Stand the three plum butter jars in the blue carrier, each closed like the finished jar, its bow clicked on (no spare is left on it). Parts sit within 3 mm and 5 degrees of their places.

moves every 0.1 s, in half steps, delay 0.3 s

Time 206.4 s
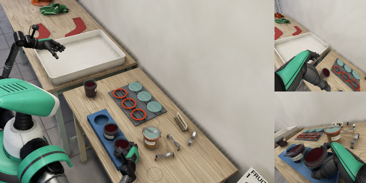C543 R495779441448558562576498565078t515499624i523592625m506591625r490542556l478542550e472729320 L399711551576563485493485401096t515512623i521394624m504394625r487393622l472396602e319750523

Rt500492500i500509500m500509500r500500503l500499503
Rt500490499i500511499m500512500r500499504
Rr500497505l501498506
Rr500499506l500499503
Rl501498504
Rm501501500r500501503l501499503
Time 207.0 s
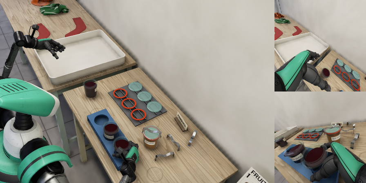C543 R495779441448558562576498565096t515491624i524603625m506601625r490542558l478541553e472729320 L399711551576563485493485401096t515512623i521394624m504394625r487393622l472396602e319750523

Rr500500502
Rl500500502
hold
hold
hold
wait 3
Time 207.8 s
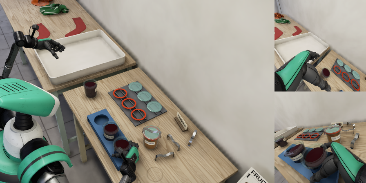C543 R495779441448558562576498565096t515488623i524605624m507606625r490540566l479539560e472729320 L399711551576563485493485401096t515512623i521394624m504394625r487393622l472396602e319750523

Rr500500501
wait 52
R504486495 L506514502
R508470490 L515532506503502499500
R515452485 L526560511506504496500
R519440480 L535580514507504494500
R520430478500504500500 L543594518507504494500
R518428482498508499500e473482480 L544600518507504494500
R519438491498514499500e481486488 L544602518507504494500
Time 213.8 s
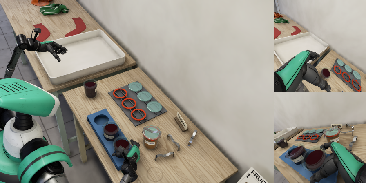C543 R496775440448558562576498565096t515488623i524605624m507606625r490540566l479539560e470726319 L401715552577563486492487401096t515512623i521394624m504394625r487393622l472396602e320757521

R528454501497522501500 L544600518509504495500
R549468507497528501500 L544600518509504495500
R568476513496532498500 L544598518506504496500
R583480515496536498500 L539584516506504496500
R586482516498538499500 L530566512506502496500e499522471
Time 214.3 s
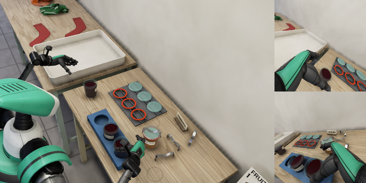C543 R502757436454559566582499557096t515488623i524605624m507606625r490540566l479539560e465721315 L414743557579560487488494401096t515512623i521394624m504394625r487393622l472396602e323776509

R586480516498538499500 L518544508
R587478514496538498500 L509524504501500498500
R587478514496538498500
R583480515496536498500
R569484516496532498500 L500500500
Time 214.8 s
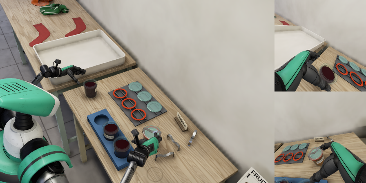C543 R523752440476562575595500530096t515488623i524605624m507606625r490540566l479539560e472726320 L423763560581558487485500401096t515512623i521394624m504394625r487393622l472396602e323784500

R553488513498524499500
R534492507498516499500
R518496503498508499500
hold
R502500501500502500500
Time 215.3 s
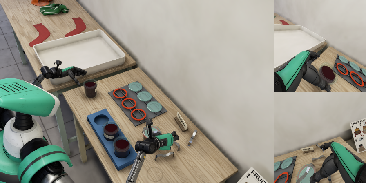C543 R544747443498564577600500502096t515488623i524605624m507607625r490540566l479539560e482738331 L423765560581557487485500401096t515512623i521394624m504394625r487393622l472396602e324785500

hold
hold
hold
hold
hold
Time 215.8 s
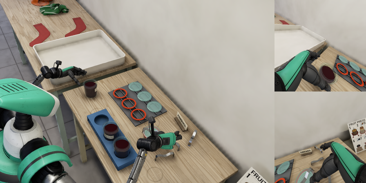C543 R546747444502564576600500498096t515488623i524605624m507607625r490540566l479539560e484740334 L423765560581557487485500401096t515512623i521394624m504394625r487393622l472396602e324785500

Lr500502500
Li501500500m501500500r500520501l501508504
Li502500500m502500500r501552487l503537506
Lr502563458l507561486
Li502500500r502543447l506555457
Lr502515460l505527453
Lr501502485
Lr500500498l500499491
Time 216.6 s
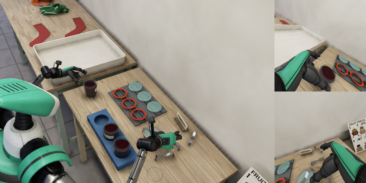C543 R546747444502564576600500498096t515488623i524605624m507607625r490540566l479539560e484740334 L423765560581557487485500401096t515512623i523394624m506394625r489455596l475447601e324785500

Lr500500497l500500497
hold
Lr500500498l500500499
Lr500500499
hold
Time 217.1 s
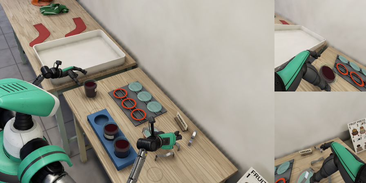C543 R546747444502564576600500498096t515488623i524605624m507607625r490540566l479539560e484740334 L423765560581557487485500401096t515512623i524395624m506394625r490460568l479461560e324785500

hold
L502512496
L505526493
L513542490
L520550489t500497501i500506501m500503500
L526552489t500492501i500511501m500508500
L530544491t500488501i500514501m500512500
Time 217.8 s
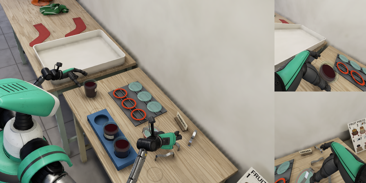C543 R546747444502564576600500498096t515488623i524605624m507607625r490540566l479539560e484740334 L424768560581557487485500401096t515512623i524395624m506394625r490460567l479461560e323786498

L528534494t500489500i500511500m500512500
L523524497t500496500i500500501m501500500
L515514495t500497502i500502501m500499501r500500498l500500499
Lt500488502i499507501m500503500r500500497l501500497
Lt501477502i499514501m500510500r500500497
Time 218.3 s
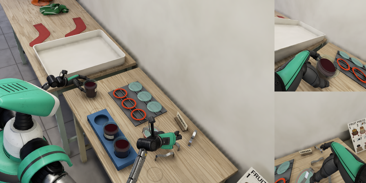C543 R546747444502564576600500498096t515488623i524605624m507607625r490540566l479539560e484740334 L431780558581557488485500401078t515500624i524406625m506407625r490460567l479461560e326790494

Lt501478500i499514501m500510499r500500497l501499497
Lt501478499i499516501m500510500r500500497l501500497
Li499517500m500509499r500500497
Lr500500497l500500498
L501496498r500500497l500500498
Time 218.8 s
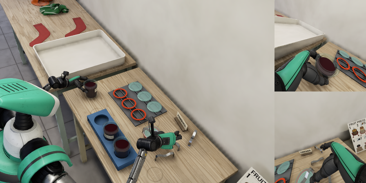C543 R546747444502564576600500498096t515488623i524605624m507607625r490540566l479539560e484740334 L432781557581558487485500401074t515495626i524405626m506407626r490460563l479461557e327790493

L500482496l500500498
L502468490503504499500
L510460472503512499500t504478499i500515501r500499498l500499499
L518460451500522500500
L526462431500530500500t509478499l500499499
L531466420500534500500t509476498i499515500m500510499r499499499l500499499
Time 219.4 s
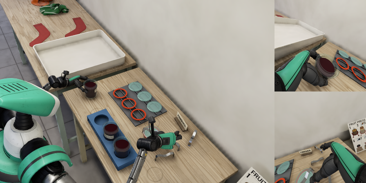C543 R546747444502564576600500498096t515488623i524605624m507607625r490540566l479539560e484740334 L432780557580558487484499401074t512496626i523406625m506408625r490460559l479461553e327790495

L534470412500538500500
L534474412500538500500
L534478412501538498500t506475499m500509500r500498499l500499500
L537484411498538499500
L537488411498538499500
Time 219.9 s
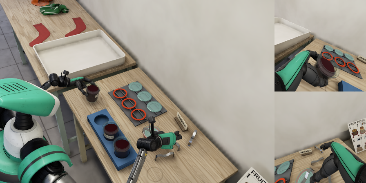C543 R546747444502564576600500498096t515488623i524605624m507607625r490540566l479539560e483740334 L440771538574558466459500409073t513496625i523407625m506409625r490459557l478459551e327786500

L537490411500538500500
L537492411500538500500
L535494415498536499500
L531496430498530499500
L523498449498522499500
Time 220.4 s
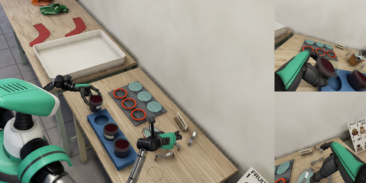C543 R546747444502564576600500498096t515488623i524605624m507607625r490540566l479539560e484740334 L449768514558558443430500428073t514497625i523407625m505409625r490457556l478458551e333784506

R498498499 L514496467498514499500
L506496481
L501496492501502498500
hold
hold
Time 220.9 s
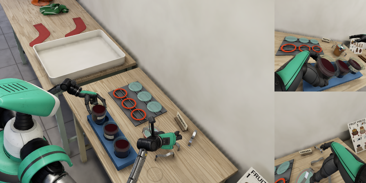C543 R546747444502564576600500498096t515488623i524605624m507607625r490540566l479539560e484740334 L456767497543558431415499447073t514497625i523407625m505409625r490457556l478458551e342785509

L499494502498500499500
hold
hold
L498496499
hold
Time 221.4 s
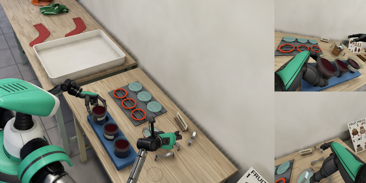C543 R546747444502564576600500498096t515488623i524605624m507607625r490540566l479539560e484740334 L456767496542558430414500448073t514497625i523407625m505409625r490457556l478458551e342785509

hold
L496494498
hold
Lt507474498
hold
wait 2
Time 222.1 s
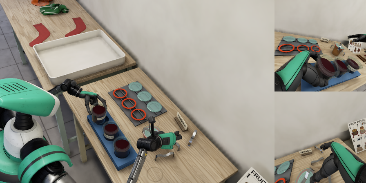C543 R546747444502564576600500498096t515488623i524605624m507607625r490540566l479539560e484740334 L456767496542558430415500448073t514497625i523407625m505409625r490457556l478458551e342785509

hold
Lt505475499
hold
hold
hold
hold
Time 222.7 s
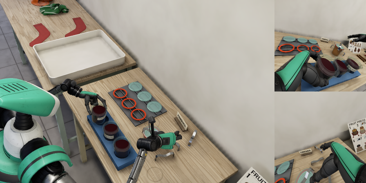C543 R546747444502564576600500498096t515488623i524605624m507607625r490540566l479539560e484740334 L456767496542558430415500448073t515496625i523407625m505409625r490457556l478458551e342785509

hold
hold
hold
Lt504474499
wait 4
L500498506496500500500
L501498513490500502500
L503498519486500503500
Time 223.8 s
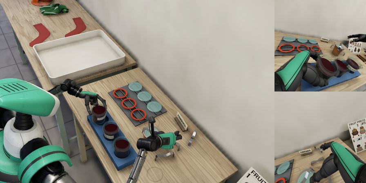C543 R546747444502564576600500498096t515488623i524605624m507607625r490540566l479539560e484740334 L456767496542558430415500448073t514496625i523407625m505409625r490457556l478458551e342785509

L503496519486500503500
L501500513488500502500
L500504506
L497512501
L498516499
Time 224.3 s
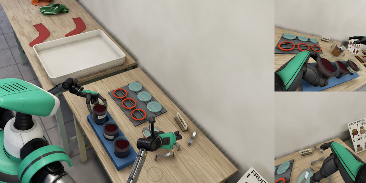C543 R546747444502564576600500498096t515488623i524605624m507607625r490540566l479539560e484740334 L457767499541553425415493449073t514496625i523407625m505409626r490457556l478458551e344785510

L500522500
L500526500
L497532501499500502500
L497534501t496476498m499509499
L498530499t491478498i499518501
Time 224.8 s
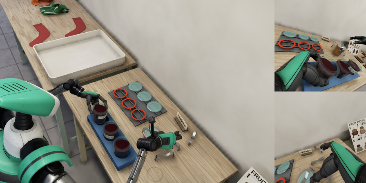C543 R546747444502564576600500498096t515488623i524605624m507607625r490540566l479539560e484740334 L457771500541551424414493449073t517496625i523407625m506409625r490457556l478458551e343786508

L496524498t489480498
L496520498t487481498m500509499
hold
Lt487484499m501507500
Lt488486499i498517501m500506500
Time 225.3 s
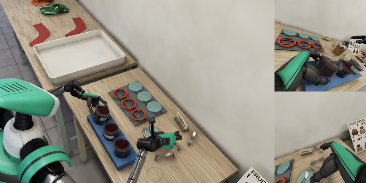C543 R546747444502564576600500498096t515488623i524605624m507607625r490540566l479539560e484740334 L457775500541550424415492449069t523491625i525405625m506410625r490457556l478458551e342787506

Lt487487499m500505500
Li498516501
Lt491485499
Lt492482498i497518500m500507499
Lt492481498
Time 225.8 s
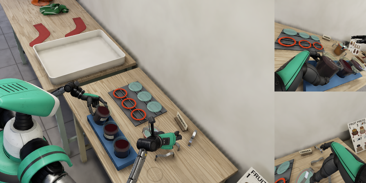C543 R546747444502564576600500498096t515488623i524605624m507607625r490540566l479539560e484740334 L457775500542550424415492448069t519492625i526406625m507411625r490457556l478458551e341787506

Lt493478497i497522500m500510499
Lt492480497i497520500m500509499
Lt492482498i498518500m500508500
Lt492483498i498516500m500507499
Lt492488499i498514501m500505500
Lt492490499i498513501m500504500
L498514495t493493499i498510500m500502500
Lt498497500i499505500m500501500
Lt502500500i500501500m500501500
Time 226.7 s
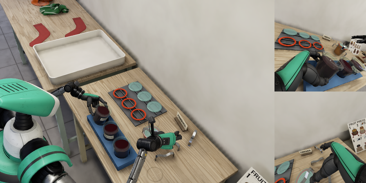C543 R546747444502564577600500498096t515488623i524605624m507607625r490540566l479539560e484740334 L457775500542550424415492448069t517493625i526406625m507411625r490457556l478458551e341787506

Lt502501500i500500501m499500500
Lt502502501i500500501m500499500
Lt501503500i500500501m500499499
Lt500505500i500498500m500497500
Lt499511499i499496500m500490500r500500503l501502503
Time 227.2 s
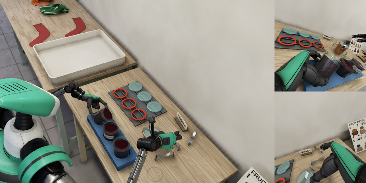C543 R546747444502564576600500498096t515488623i524605624m507607625r490540566l479539560e484740334 L457777500541550424415492448072t516493625i526403625m507409625r490457556l478458551e341787506

Lt499516498i498491498m500483500r500501504l500501503
Lm500488500r500502507l500501504
Li499496499l500501502
Lt499503499m499500500r500500503l501502504
Li500501501r500500502
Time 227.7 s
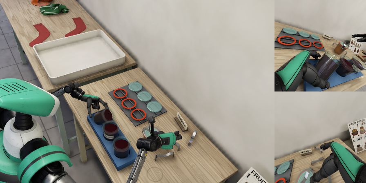C543 R546747444502564576600500498096t515488623i524605624m507607625r490540566l479539560e483740334 L457777499541551424415492449096t516507624i525395624m507395625r490458559l478459554e341787506

Lr500500502l501501504
Ll500500502
Lr500500501
Lr500501501
hold
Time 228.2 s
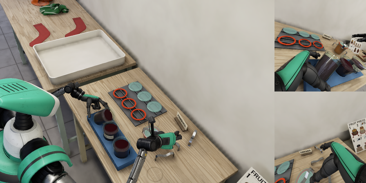C543 R546747444502564576600500498096t515488623i524605624m507607625r490540566l479539560e484740334 L457777500541551424415492449096t515512623i524393624m506393625r490459564l479461558e341787506

hold
hold
hold
hold
hold
hold
hold
hold
hold
hold
L499500502
hold
hold
L500500500
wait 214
L501498498503498503500
L504498495507494509500
L508496492515490517500
L511494489519486521500
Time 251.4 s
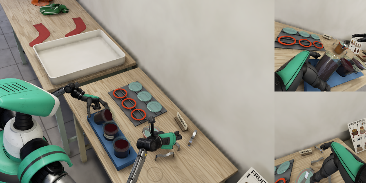C543 R546747444502564576600500498096t515488623i524605624m507607625r490540566l479539560e484740334 L457777500541551424415492449096t515512623i524394624m506393625r490460566l478461559e341787506

L512492487522484524500
L512492487524482525500
L513492488524482525500
L513494488523482527500
L513494488523482527500
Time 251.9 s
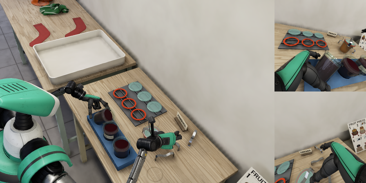C543 R546747444502564576600500498096t515488623i524605624m507607625r490540566l479539560e484740334 L459777498538566435422486439096t515512623i524394624m506393625r490460566l478461559e346784511

L515494489523482527500
L515494489523482527500
L514494486524482525500
L513496488522484524500
L511496489518488520500
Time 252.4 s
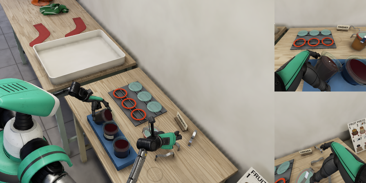C543 R546747444502564576600500498096t515488623i524605624m507607625r490540566l479539560e484740334 L462776496529586458437484424096t515512623i524394624m506393625r490460566l478461559e363779517

L507498494512492513500e540478502
L503498497508494508500e521478507
hold
Le500484511
L501502498
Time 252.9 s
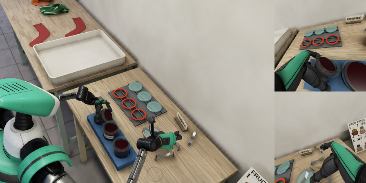C543 R546747444502564576600500498096t515488623i524605624m507607625r490540566l479539560e484740334 L465776494515596476450487415096t515512623i524394624m506393625r490460566l478461559e380772517

Le497484512
L500500500499500502500
hold
hold
hold
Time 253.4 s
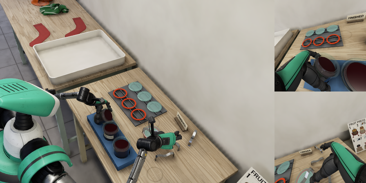C543 R546747444502564576600500498096t515488623i524605624m507607625r490540566l479539560e484740334 L465776493514597478451488414096t515512623i524394624m506393625r490460566l478461559e381769519

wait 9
L501500498
L500502496t500491502i500503501m500504501e497490507
L500504496t500485501i500508501m500509500e497484512
L500504496t500484501i500511501m500513500e496486509
Lt500494500i500512500m500512500e498494504
Lt500497501i499500500m501500500
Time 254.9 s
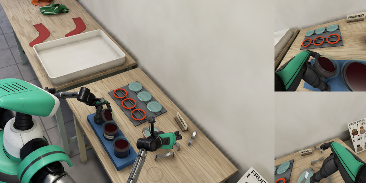C543 R546747444502564576600500498096t515488623i524605624m507607625r490540566l479539560e484740334 L465776493513597478451487414096t515512623i524394624m506393625r490460566l478461559e381767520

Lt501488501i499501501m500501500r500500499l501500499
Lt501477500i499505502m500505500r500500497l501500497
Lt502471499i499511502m500511500
Lr500500497
Lt502472498i500513501m500512500r500500497l501499497
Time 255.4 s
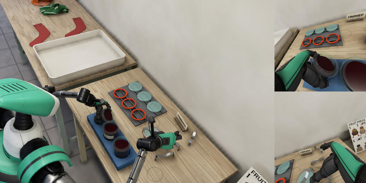C543 R546747444502564576600500498096t515488623i524605624m507607625r490540566l479539560e484740334 L465777493514597478451487414080t515500624i524404625m506404625r490460566l478461559e380765521

hold
L497496503499500497500r500500497
L494490504497500492500t502471497r500500497l500500498
L490482504494500482500
L484476507490502476500
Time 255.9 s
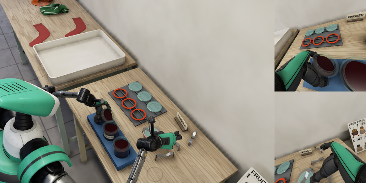C543 R546747444502564576600500498096t515488623i524605624m507607625r490540566l479539560e483740334 L465777492514597478451488414076t515497625i524406626m506406625r490460561l479460555e380765521

L484474507487506473500r500499498l500499499
L485474505485508472500
L487480505485508472500
L489486506487510473500t504473498r499499499l500499499
L491490507487512475500
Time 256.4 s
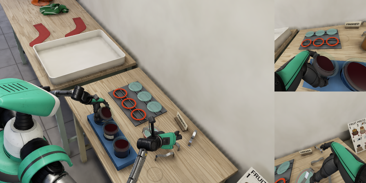C543 R546747444502564576600500498096t515488623i524605624m507607625r490540566l479539560e484740334 L463773494527592471448489415076t514496625i524405626m507405626r490460558l479460553e371768523

L491490505487512475500
L490490504485512474500t505472498i499512501r500498499
L490492504485512474500
L491492505485512472500e434496492
L492492503487510473500e440494493
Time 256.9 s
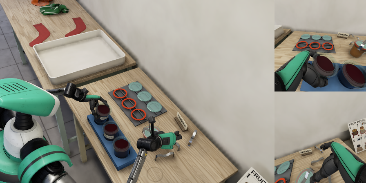C543 R546747444502564576600500498096t515488623i524605624m507607625r490540566l479539560e483740334 L462771495543580458439492421076t513496625i524405626m506405626r490459557l478459551e353771523

L492492503488510478500e452494491
L494490504489508480500e463494491
L497492503493506486500e474494494
L497496501495504491500e484496496
hold
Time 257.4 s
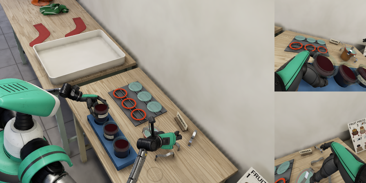C543 R546747444502564576600500498096t515488623i524605624m507607625r490540566l479539560e484740334 L460769496555563445430497428076t513496625i523405626m506405626r490457556l478459551e337771521

hold
L498494499501500498500t506472498m500512499
hold
hold
hold
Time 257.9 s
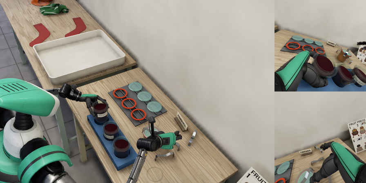C543 R546747444502564576600500498096t515488623i524605624m507607625r490540566l479539560e483740334 L460769496557555439427500431076t513496625i523405626m506405626r490457556l478459551e333770520

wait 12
Lt507472497i499512501
hold
hold
hold
Lt504472497
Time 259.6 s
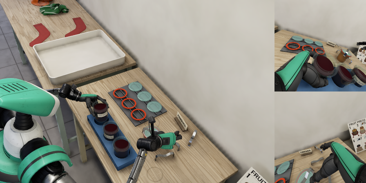C543 R546747444502564576600500498096t515488623i524605624m507607625r490540566l479539560e483740334 L460768496558554439427500431076t515496625i522405626m506405625r490457556l478459551e333770520

hold
hold
hold
Lt503472498
hold
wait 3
